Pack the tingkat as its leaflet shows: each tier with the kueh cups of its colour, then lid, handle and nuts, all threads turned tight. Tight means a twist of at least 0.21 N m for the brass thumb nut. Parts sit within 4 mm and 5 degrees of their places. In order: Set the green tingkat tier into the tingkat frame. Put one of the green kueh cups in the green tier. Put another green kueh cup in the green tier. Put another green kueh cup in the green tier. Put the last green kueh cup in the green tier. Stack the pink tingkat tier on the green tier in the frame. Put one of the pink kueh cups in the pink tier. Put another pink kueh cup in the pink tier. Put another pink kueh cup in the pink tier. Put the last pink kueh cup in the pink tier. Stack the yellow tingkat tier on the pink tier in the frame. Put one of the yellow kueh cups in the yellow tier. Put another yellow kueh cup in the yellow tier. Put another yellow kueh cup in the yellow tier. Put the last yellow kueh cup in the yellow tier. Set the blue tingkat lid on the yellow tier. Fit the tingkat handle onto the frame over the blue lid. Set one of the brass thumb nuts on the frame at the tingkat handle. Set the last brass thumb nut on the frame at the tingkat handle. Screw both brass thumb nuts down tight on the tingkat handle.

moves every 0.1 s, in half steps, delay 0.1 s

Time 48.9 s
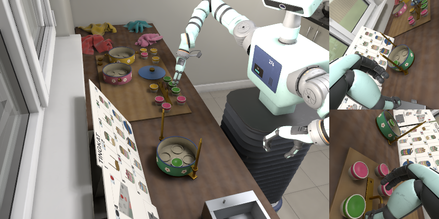C538 R524673528484599504474499403053t513507605i518572605m503572606e566597607 L585628372492600504586509450038t513486604i518435605m504435605e661635359

R501518502
hold
R503498500
hold
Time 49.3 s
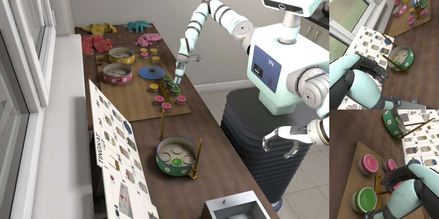C538 R524678529483599504475500403053t513507605i518572605m503572606e565600607 L585628372492600504586509450038t513486604i518435605m504435605e661635359

hold
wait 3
R500498500
hold
hold
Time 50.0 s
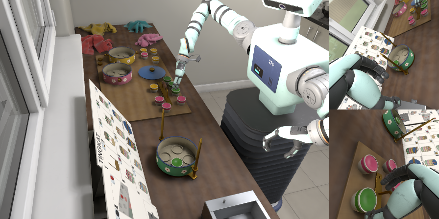C538 R524678529483599504475500403053t513507605i518572605m503572606e565600607 L585628372492600504586509450038t513486604i518435605m504435605e661635359

hold
R503514498500498500500
R503532498
R503536500
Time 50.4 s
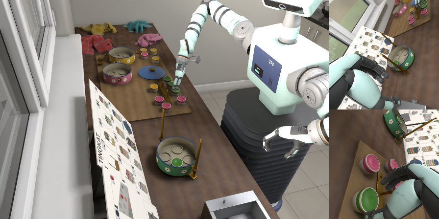C538 R524681528483599504476500403053t513507605i518572605m503572606e564601607 L585628372492600504586509450038t513486604i518435605m504435605e661635359

R501532502
R501518502
R503504500
hold
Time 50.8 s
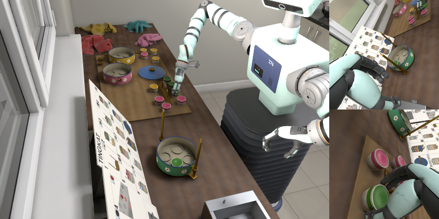C538 R524687528483599504476500403053t513507605i518572605m503572606e562606606 L585628372492600504586509450038t513486604i518435605m504435605e661635359

hold
Rt500504500i500495500m500495500
hold
Ri500495500m500495500
Rt500504500i500495500m500494500
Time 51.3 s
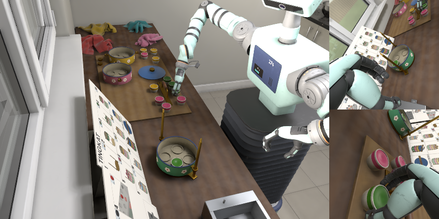C538 R524687528483599504476500403047t513509605i518569605m503569606e562606606 L585628372492600504586509450038t513486604i518435605m504435605e661635359

Rt500504500i500495500m500494500
Rt500504500i500495500m500494500
Rt500499500i500495500m500499500
Rt500504499i499499500m500498499
